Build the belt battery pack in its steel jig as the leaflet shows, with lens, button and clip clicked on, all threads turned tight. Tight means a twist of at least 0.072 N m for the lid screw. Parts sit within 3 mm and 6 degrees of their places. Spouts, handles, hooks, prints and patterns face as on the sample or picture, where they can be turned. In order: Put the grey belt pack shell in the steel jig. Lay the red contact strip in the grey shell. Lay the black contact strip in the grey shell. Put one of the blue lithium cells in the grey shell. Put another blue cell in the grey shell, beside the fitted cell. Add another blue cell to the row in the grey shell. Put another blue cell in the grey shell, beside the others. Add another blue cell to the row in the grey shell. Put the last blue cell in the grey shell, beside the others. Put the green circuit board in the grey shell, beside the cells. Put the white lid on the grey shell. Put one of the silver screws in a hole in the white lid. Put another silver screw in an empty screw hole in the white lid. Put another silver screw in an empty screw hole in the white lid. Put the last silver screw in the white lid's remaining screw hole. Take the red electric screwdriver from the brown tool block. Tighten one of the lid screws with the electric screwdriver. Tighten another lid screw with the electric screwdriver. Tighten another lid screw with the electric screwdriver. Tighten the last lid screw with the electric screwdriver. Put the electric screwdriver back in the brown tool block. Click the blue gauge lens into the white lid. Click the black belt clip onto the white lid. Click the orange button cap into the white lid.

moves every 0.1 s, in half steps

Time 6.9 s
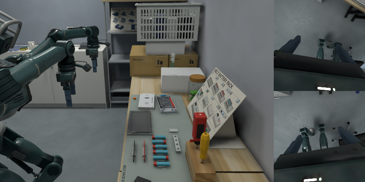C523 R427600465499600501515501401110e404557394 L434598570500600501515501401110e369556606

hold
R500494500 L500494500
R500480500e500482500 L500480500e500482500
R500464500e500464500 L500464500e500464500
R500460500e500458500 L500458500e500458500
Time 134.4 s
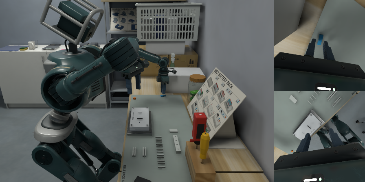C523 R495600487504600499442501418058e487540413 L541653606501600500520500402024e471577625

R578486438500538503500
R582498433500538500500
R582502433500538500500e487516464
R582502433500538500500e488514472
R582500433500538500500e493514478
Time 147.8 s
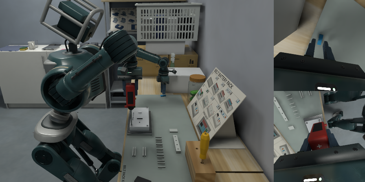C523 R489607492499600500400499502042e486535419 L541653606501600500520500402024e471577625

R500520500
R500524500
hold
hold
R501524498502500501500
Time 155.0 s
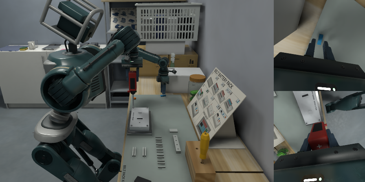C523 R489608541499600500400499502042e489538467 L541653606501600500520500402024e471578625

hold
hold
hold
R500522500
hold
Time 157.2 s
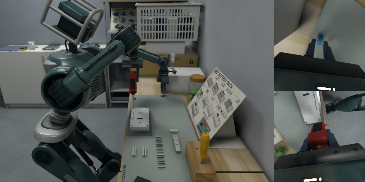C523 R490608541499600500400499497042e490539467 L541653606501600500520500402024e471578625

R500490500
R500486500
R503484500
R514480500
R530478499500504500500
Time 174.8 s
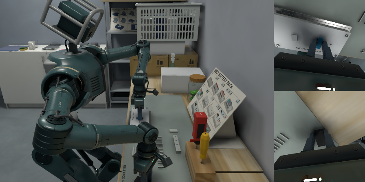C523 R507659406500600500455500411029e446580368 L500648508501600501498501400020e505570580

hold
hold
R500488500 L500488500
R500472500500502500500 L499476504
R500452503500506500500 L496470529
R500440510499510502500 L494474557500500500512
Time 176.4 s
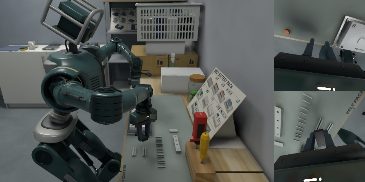C523 R504642456499600499417499444028e481569387 L495642566501600500499500400032e457575631

R494500609501528498500 L491502606
R496500610501528498500e569488593 L490504603
R495500607501528498500 L492522595
R495498607501528498500 L493544579
R496500610502528501500 L495550545
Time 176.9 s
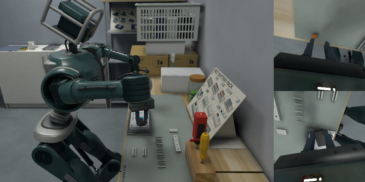C523 R502642484500600499406499465028e499567414 L492646591500600500499500400032e430585636

R496500610502528501500 L498544516
R495502607501528498500e524500608 L500526503
R495500607501526498500e515498606
R495500607501526498500
R495506604501526498500
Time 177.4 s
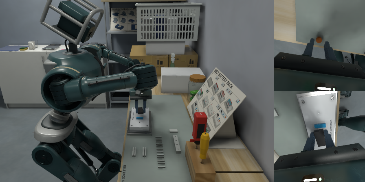C523 R500642514499600499400499490028e506568444 L492653595500600500499500400032e430585636

R496514575501518498500
R498520540503508500500
R501516516
R502506504500500500500
hold
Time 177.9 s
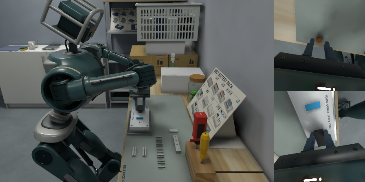C523 R499645528499600500400499502028e505571455 L492653595500600500499500400032e430585636

R500500500
hold
R500504500
R500510500
R501516498
R500516497
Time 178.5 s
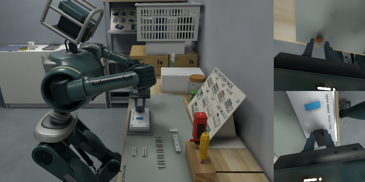C523 R499647528499600500400499502028e505572456 L492653595500600500499500400032e430585636

R498510499
R500504500
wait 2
R500510500
R500516500
R500522500
R500526500
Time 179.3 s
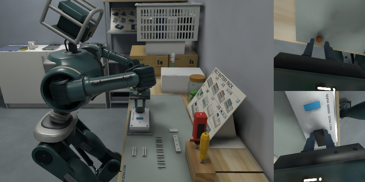C523 R499648528499600500400499502028e505572456 L492653595500600500499500400032e430585636

hold
hold
R500512500
R500500500
R500498500
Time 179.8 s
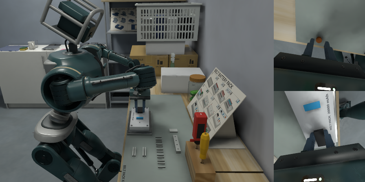C523 R499648528499600500400499502028e505573456 L492653595500600500499500400032e430585636

R500496500
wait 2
R500500500 L500506500
R500502500 L499514502
L499518502
L500518503
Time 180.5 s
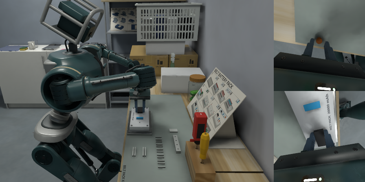C523 R499648528499600500400499502028e505573456 L492655595500600500499500400032e430585636

L502516501
L500514500
hold
L500502500
R500502500500500500510 L500500500500500500468
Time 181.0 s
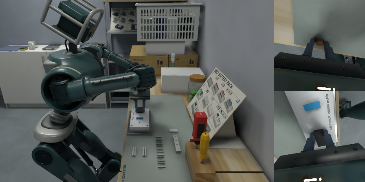C523 R499648528499600500400499502028e505573456 L492658595500600500499500400032e431585636

R500502500500500500508
hold
hold
hold
hold
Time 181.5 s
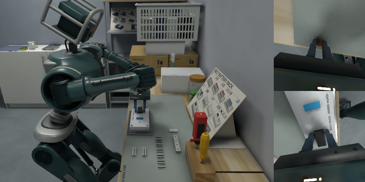C523 R499648528499600500400499502036e505573456 L492658595500600500499500400019e431585636

R501488498 L500488500
R500476493 L501474498
R501470471 L501454496
R502472445500500500514 L503438490
R504478422 L503438461
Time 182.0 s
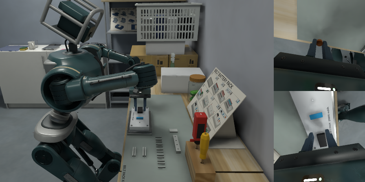C523 R500642520499600500400499502041e506569449 L492647593500600500499500400019e429585636

R505484403 L507446429
R504490397 L509470408
R504490395e480482397 L510490397
R504490395 L509500391
R504490397 L509500391e622464459
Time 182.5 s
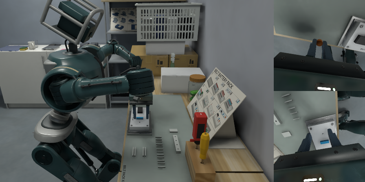C523 R501639491500600501400500502050e501565421 L494641566500600501499501400019e454578632

R504490397 L509500394e621464446
R504490395 L510500392e619466432
R505490396 L510500392e612472418
R505490396 L512500393
R504488397 L510498392
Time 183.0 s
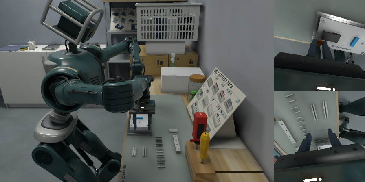C523 R503636462500600501400500501050e486565393 L497641537500600501499501400019e486569612

R505490403 L509500394
R503494426 L511500395
R503496448 L509500394e556496393
R501496474 L510502392e546496393
R500498493 L510504399e535504399
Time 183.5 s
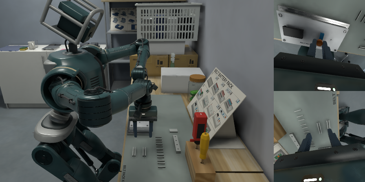C523 R504634447500600500400500501050e471568380 L499642507500600501499501400019e504568583

L507514429e521508429
L505520459e511512456
L503514485500500500500
hold
L500502500
L500500500
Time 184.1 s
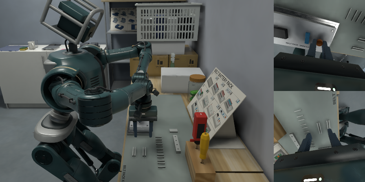C523 R504634447500600500400500502050e471568380 L500645499500600501499501400019e507570571

hold
L499504502
L499510502500502500500
L499516502
L500518500
L500512500
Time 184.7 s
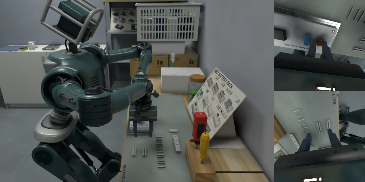C523 R504634447500600500400500502050e471568380 L500648499500600501498501400019e508572571

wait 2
L500510500
L500516500
L500520500
L500524500
L500526500
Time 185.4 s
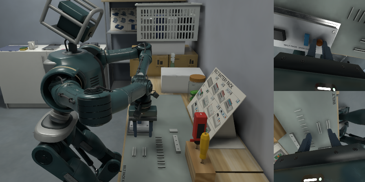C523 R503634447500600500400500501050e472568380 L500648499501600501498501400019e508572571

L500522500
L500510500
L500500500
L500498500
hold
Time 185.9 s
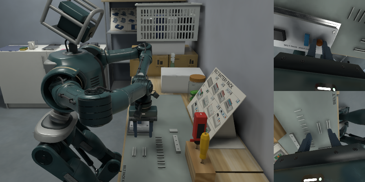C523 R504634447500600500400500502050e471568380 L500648499500600501498501400019e508573571

hold
hold
L500500500500500500510
L500500500500500500508
L500502500
hold
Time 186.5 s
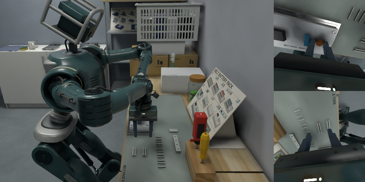C523 R504634447500600500400500502050e471568380 L500648499500600500498500400027e508573571

hold
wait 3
L500488500
L500476503
L501460520
L498450540500500500533
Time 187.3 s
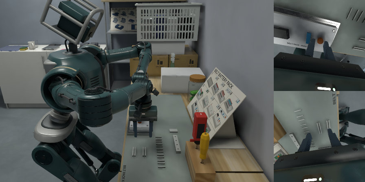C523 R504634447500600500400500502050e471568380 L500643501500600501498501400027e507570574

L498446562
L500446576e465466583
L498446582e456468589
L498448579499500502500e451478586
L499460560
